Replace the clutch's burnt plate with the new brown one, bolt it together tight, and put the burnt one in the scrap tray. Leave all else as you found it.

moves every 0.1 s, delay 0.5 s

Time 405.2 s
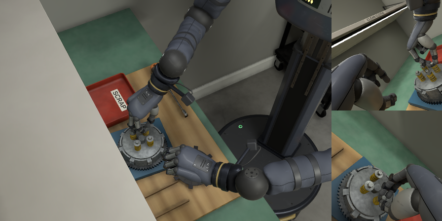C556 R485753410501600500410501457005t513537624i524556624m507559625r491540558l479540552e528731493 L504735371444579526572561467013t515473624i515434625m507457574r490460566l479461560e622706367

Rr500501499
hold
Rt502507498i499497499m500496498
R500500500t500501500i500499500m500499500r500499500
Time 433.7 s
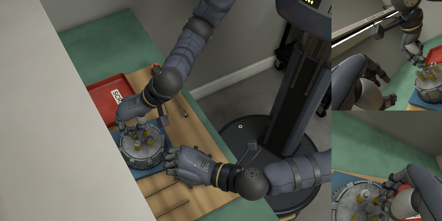C556 R477752406501600500400501504005t514538623i524557624m506560625r490542557l478541552e525728481 L504735371444579526572562467013t515473624i515434625m507457574r490460566l479461560e622706367

R500499501500439500500t501498501i500502501r500498503l501499504
R500499500499439499500t501497501i500502501r500500505
R500499500499441499500t501498501i500502501m501500500r500500504l500500502
R500499500499442499500r500501503l500500502
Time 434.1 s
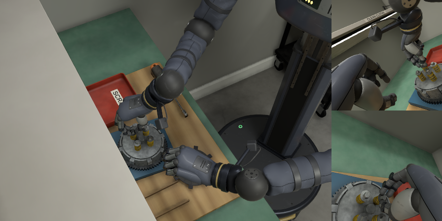C556 R477752406500600500400500493011t513535623i524559624m506562625r490541558l478540553e526728479 L504735371444579526571562467013t515473624i515434625m507457574r490460566l479461560e622706367

R499499500499444499500t501499500r500500502
R499499499498446499500r500500502l500499502
R499499499498446499500l500500502e478476480
R499499499499446499500
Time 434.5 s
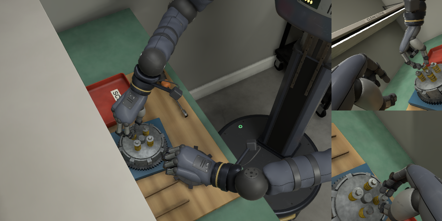C556 R477752406500600501441501419015t514532624i524561625m506562625r490540562l479539556e513723499 L504735371444579526572561467013t515473624i515434625m507457574r490460566l479461560e622706367

R499498500500444500500r500500501
R501499499500441500500t500501500i500498500m500499500
R501500499499448500500t500504500i500495500m500496500
R500501499500461499500i500495500
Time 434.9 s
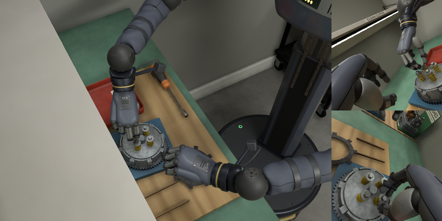C556 R477752406500600501518501402016t515531624i524562625m507562625r490540565l479539558e501711502 L504735371444579526572561467013t515473624i515434625m507457574r490460566l479461560e622706367

R500501500501486500500t500504500i500495500m500495500
R500500500500511500500t499504500
R500502502500534500500t499502499i500499499m499500500
R500502501500550500500t500507497i499497498m499498498r500500498l501500499
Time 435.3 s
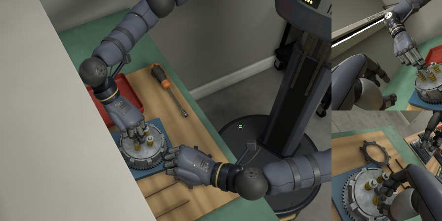C556 R476752406500600500584500446015t515531624i524561625m507562625r490540566l478539559e495702485 L504735371444579526572561467013t515473624i515434625m507457574r490460566l479461560e622706367

R500501501500557500500t502510497i499496498m500496498r500500497l501500497e505518556
R500501501500556500500t502506499i499497500m500497499e510517549
R501501500500554500500t502504499r500500497
R501501500500553500500m500496498l500501498
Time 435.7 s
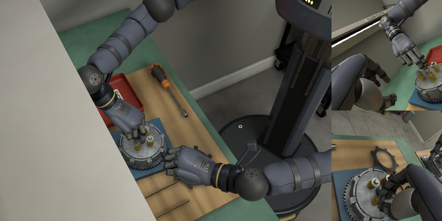C556 R476752406500600500589500454008t515534625i524556626m507558626r490540566l478539559e495699477 L504735371444579526572562467013t515473624i515434625m507457574r490460566l479461560e622706367

R501502500500552500500t503506499m500494498r499501498e518518517
R500502500500553500500
R501502501500555501500t503507498i500498499r500501499l500500499
R501502501500558501500t503508498i500497499m499493497r500501498
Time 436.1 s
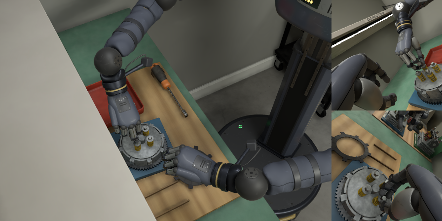C556 R476752406500600501530501405006t514535624i523555625m506559625r491540563l479539557e497707498 L504735371444579526572561467013t515473624i515434625m507457574r490460566l479461560e622706367

R501502500500561500500t502509497i499496498m499492496l500500499
R500502500500562500500t502510497i499495498m499491496r500501498l500501498
R501502500501561500500
R501501500501552501500t502513496i499494498m500491496r500501498
